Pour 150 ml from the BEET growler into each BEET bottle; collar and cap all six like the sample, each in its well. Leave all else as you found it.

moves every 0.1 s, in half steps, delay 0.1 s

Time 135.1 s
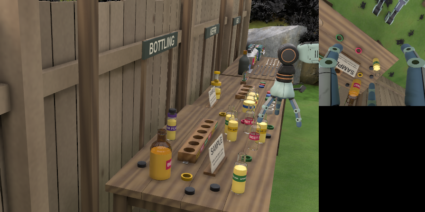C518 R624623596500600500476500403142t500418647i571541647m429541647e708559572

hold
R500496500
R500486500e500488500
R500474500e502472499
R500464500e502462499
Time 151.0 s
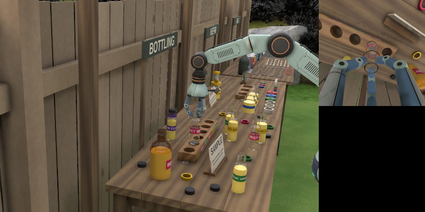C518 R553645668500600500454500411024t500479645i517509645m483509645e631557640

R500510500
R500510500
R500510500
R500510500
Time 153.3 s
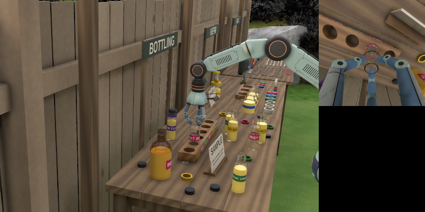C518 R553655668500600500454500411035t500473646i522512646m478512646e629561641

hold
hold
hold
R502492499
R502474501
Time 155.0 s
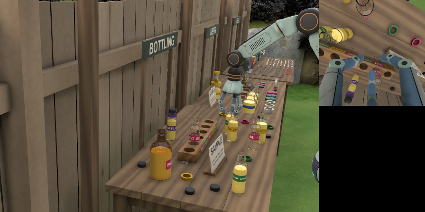C518 R600642678499600500454500411045t500470647i527515647m474515647e663529639

R598504520
R596508521
R585512518
R565512514
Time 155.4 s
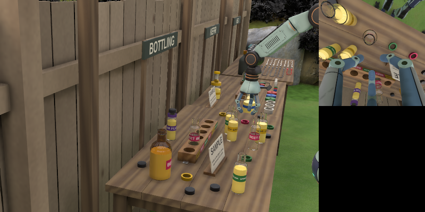C518 R622643682499600500454500411045t500470647i527515647m474515647e673524638

R538508509
R518504503
hold
hold
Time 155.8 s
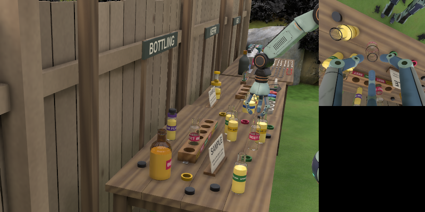C518 R629644683500600500454500411045t500470647i527515647m474515647e675524638

R498514499
R498530499
R499538498
R500538500
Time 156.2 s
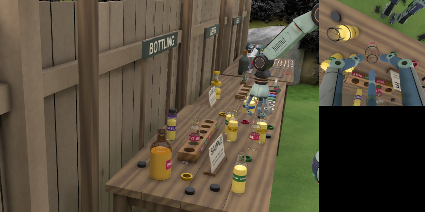C518 R629648683500600500454500411045t500470647i527515647m474515647e672525640

R500536500
R500530500500502500500
R500516500
R500504500
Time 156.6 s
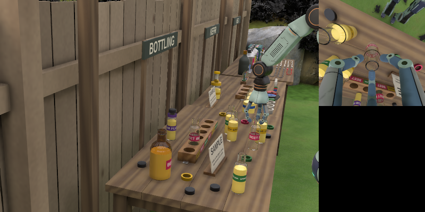C518 R629656683500600500453500412045t500470647i527515647m474515647e669528643

hold
Rt500512500i489494500m510494500
R500500500
Rt500511500i489494500m510494500
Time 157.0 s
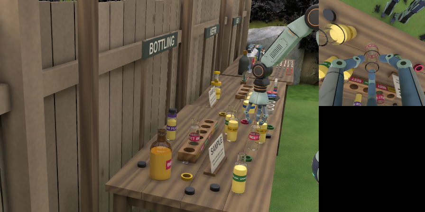C518 R629656683500600500453500412028t500479647i519511647m481511647e669528643

Rt500505498i493496497m507496497
Rt500512493i484491490m516491491
Rt500520489i475486483m524486484
Rt500515492i481489489m518490489
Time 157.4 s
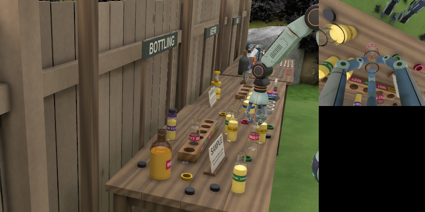C518 R629656683500600500453500412024t500480646i518510646m482510646e669528643

Rt500513494i483490491
hold
hold
R494486502
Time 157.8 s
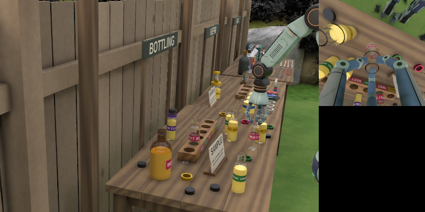C518 R629656683500600500453500412025t500480646i518510646m482510646e669528643

R483476507
R461476516
R436480524t500514493i481490489m518489489
R419472521t500516491i479489487m521488487
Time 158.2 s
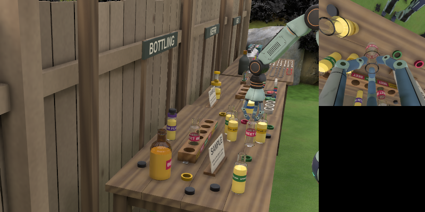C518 R621651686500600500453500412024t500480646i518510646m482510646e667529644

R410462515t500518490i477487485m523486485
R405460519t500519490i476487484m524486484
R405466531i476487485
R406476541m525486484
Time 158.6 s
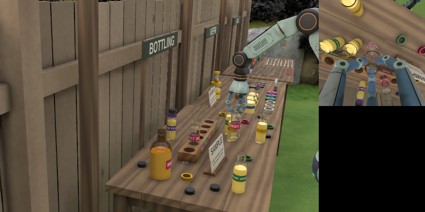C518 R598642692501600500453500412024t500480645i517510646m482510646e658535646

R406482548
R408484549
R408484549
R414488547
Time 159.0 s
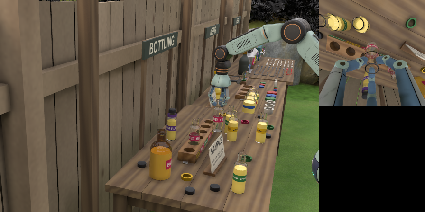C518 R578639703501600500453500412024t500480645i517510646m482510646e646548654

R419492544
R438504531
R464514517
R482512510
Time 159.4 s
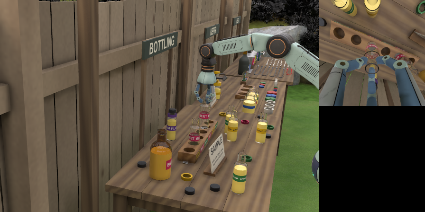C518 R567640709501600500453500412024t500480645i517510646m482510646e637563660

hold
hold
hold
hold
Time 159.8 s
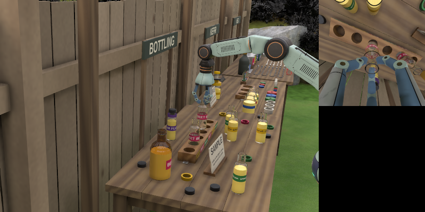C518 R566641709500600500453500412024t500480645i517510646m482510646e636564660

hold
R503502497501498502500
R505506496
R507506496501500502500
R507506496
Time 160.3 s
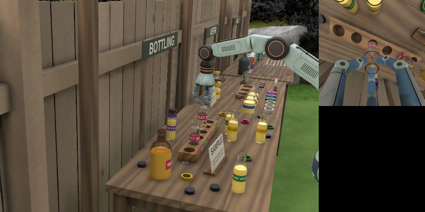C518 R567642709499600500454500411024t500480645i517510646m482510646e637562659

R505506496
R502510499
R502512499
R502510499
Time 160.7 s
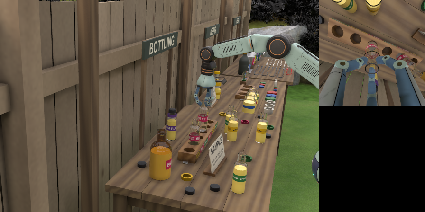C518 R568644708499600501454500411024t500480645i517510646m482510646e638562659

R500510500
R500510500
R500510500
R500510500
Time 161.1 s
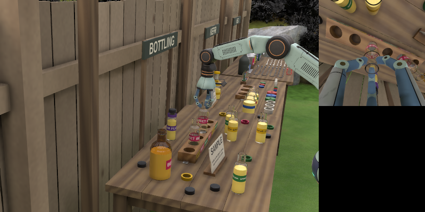C518 R568646708499600500454500411024t500480645i517510646m482510646e637562659

R500510500
R500510500
R499510498
R499512498
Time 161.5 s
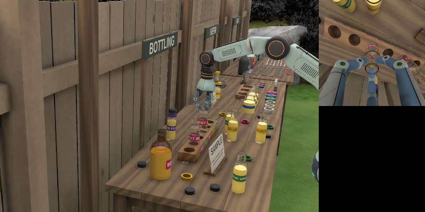C518 R568649708499600500454500411024t500480645i517510646m482510646e637563660

R500510500
R500510500
R500512500
R500512500
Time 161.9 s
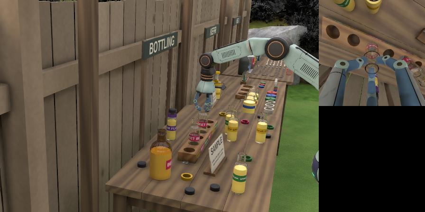C518 R568652708499600500454500411024t500480645i517510646m482510646e636564660

R500510500
R500510500
R500508500
R500504500
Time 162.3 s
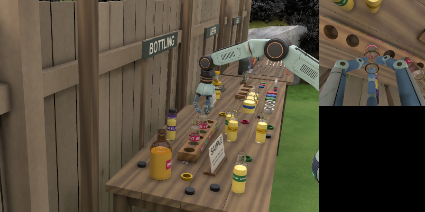C518 R568654708499600500454500411024t500480645i517510646m482510646e636565660

Ri477486486
R500502500
hold
Rt500515493i481489489m521488488
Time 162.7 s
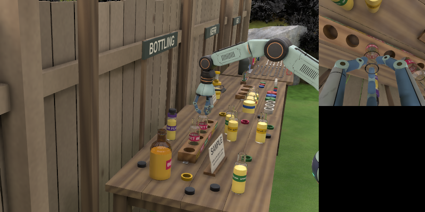C518 R568654708499600501454500411025t500480646i518510646m482510646e636565660

Rt500506498i492496497m508495497
Rt500499500i501500500m499500500
Rt500497500i502501500m497501500
R500504500t500496500i504502500m496502500
Rt500492500i507505500m493505500
hold
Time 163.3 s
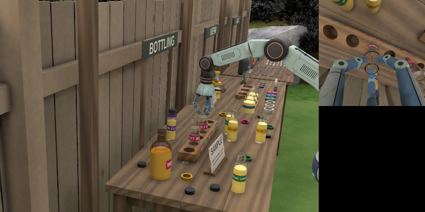C518 R568655708499600500454500411035t500475646i522512646m477512646e636565660

Rm496503500
hold
hold
R500496500
R499480496
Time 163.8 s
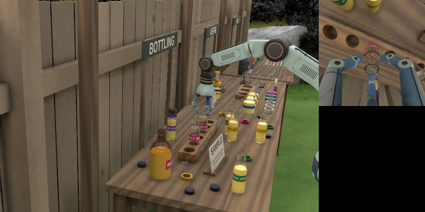C518 R568654708499600500454500411044t500470646i526515646m474515646e636565660

R496460489502500499500t500494500i505503500m495503500
R488444466508496493500t500482500i515509500m485509500
R478438442516494485500t500471500i525514500m475514500
R470444421524492482500t500465500i531518500m469518500
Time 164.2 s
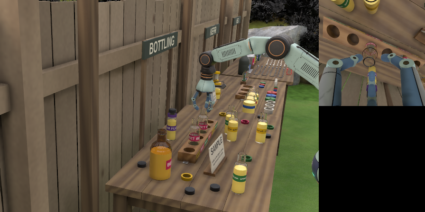C518 R566645703502600505456505411065t500458646i535520647m465520647e635560654

R467456412526490482500t500467501i532518500m468518500
R465468406528488483500
R462478403531488486500t500488499
R462486405533486492500t500496499
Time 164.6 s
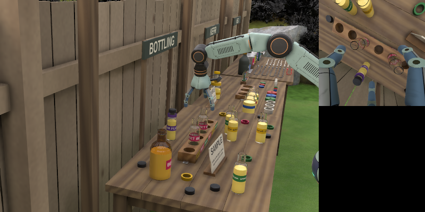C518 R559636684514596526465529411142t500421647i570540647m430540647e630558638

R462490405534486494500
R462494405533484498500
R461496405532484503500
R461498405531482505500
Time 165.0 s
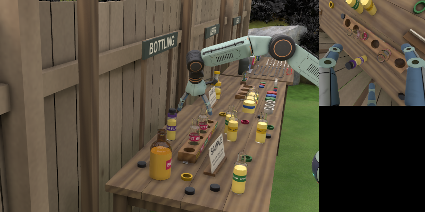C518 R550633662511584553476554419142t500418646i571541647m429541647e626558622

R463500407530482508500
R464498404529480512500
R464498404527480515500
R467498406526480517500
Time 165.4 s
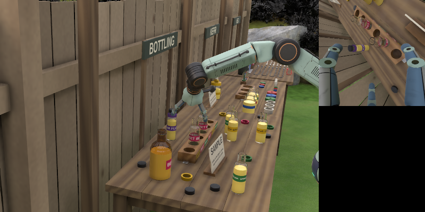C518 R541632642496570571482569430142t500418646i571541647m429541647e625560607

R467500406524478518500
R469500407522478518500
R471498406519478521500
R473498404517476522500
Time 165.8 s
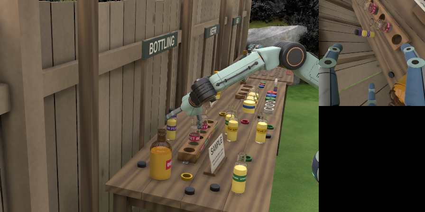C518 R534632623477557579482577439142t500418646i571541647m429541647e626563594

R475498405515476523500
R477500405515474523500
R480506408513474521500
R483528424510480518500
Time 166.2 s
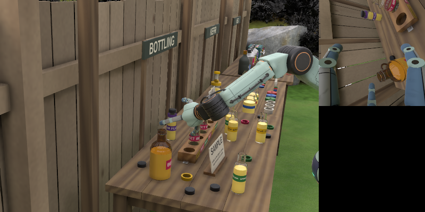C518 R528631603454542578480581445142t500418646i571541647m429541647e628565584

R487552445507486515500
R493580469502490508500
R496596489
R500602500501498502500
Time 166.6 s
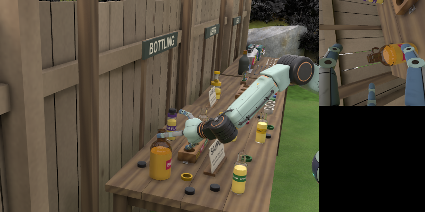C518 R526647592443535575478581446142t500418646i571541647m429541647e625576579

R501598502
R500578500500500500500
R500550500
R502528501
